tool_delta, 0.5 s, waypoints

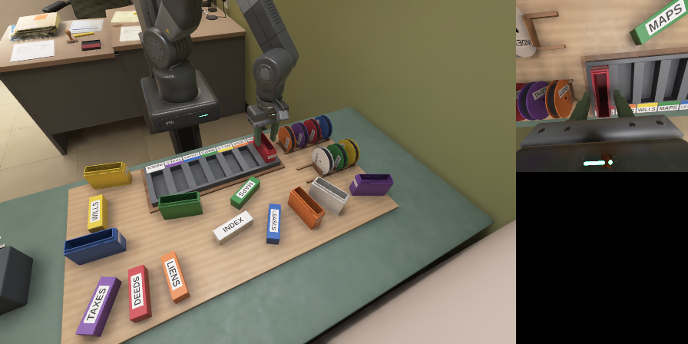R 45 482 563, 0 100 0, -90 0 -44, 43. Base. Camera 575, 3 75 66, 100 -4 0

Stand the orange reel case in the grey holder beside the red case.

R584500468500500493507 B500500500
